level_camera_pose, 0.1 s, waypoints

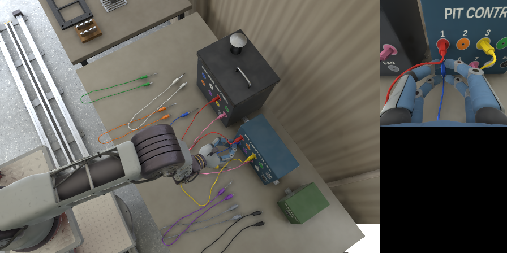R 168 1094 290, 80 35 48, 51 0 -86, 5, tips 18 -11 146, 18 10 146, -18 10 146, -18 -10 146. Base. Camera 1175, 0 95 32, 100 0 0
R542774322580535548551500414005t500500500i500500500m500500500r500500500 B500500500

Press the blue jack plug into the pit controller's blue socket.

R533759316589534529531499405032t500486500i500514501m500513501r500486501
